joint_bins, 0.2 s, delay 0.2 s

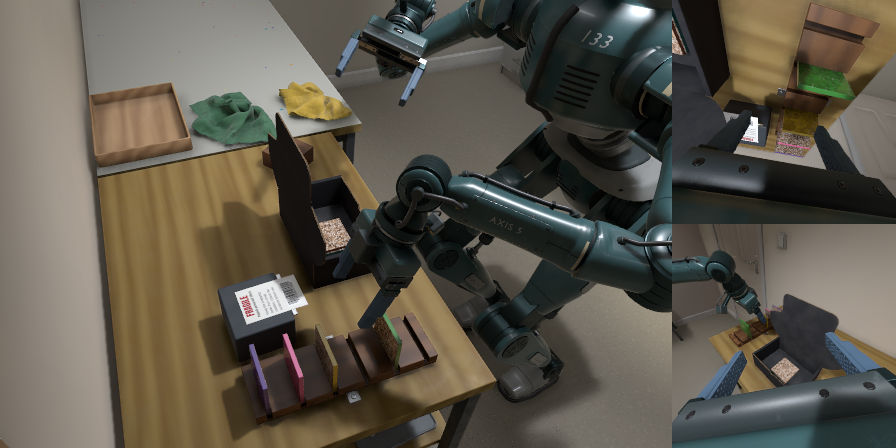R joints 37 38 -22 140 -131 73 6, 438 -88 278, 70 63 -35, 71 -65 27, 110. L joints 76 40 -73 90 62 -80 46, 597 209 118, 41 -1 -91, 3 100 0, 88. Torso joints 251. Base. Camera 819 634 725, -29 -66 -70, -92 38 3

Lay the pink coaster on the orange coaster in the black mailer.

128 128 128 128 128 128 128 255 128 115 130 93 126 144 109 204 128 128 128 128
